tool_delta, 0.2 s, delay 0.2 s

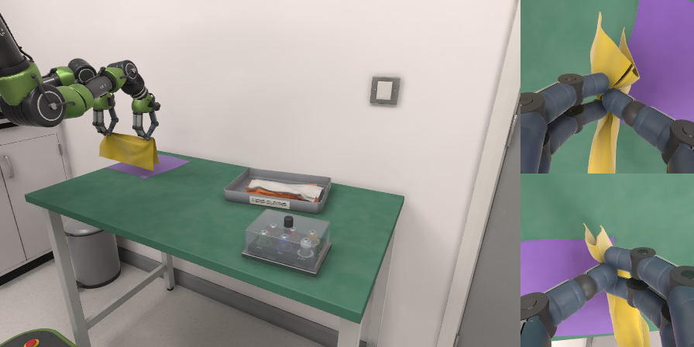R -411 296 1197, 0 100 0, -53 0 -85, 0, tips 0 -1 141, 12 6 144, -12 2 143. L -582 296 1262, -1 100 0, 38 1 93, 0, tips 0 5 142, 12 -7 145, -12 -6 144. Base. Camera 469, 0 35 94, 100 0 0

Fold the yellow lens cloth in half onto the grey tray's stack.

R509462499500500501500t500514492i500486493m500488494 L484532499499500497500t500484492i500515493m500513494 B500500500
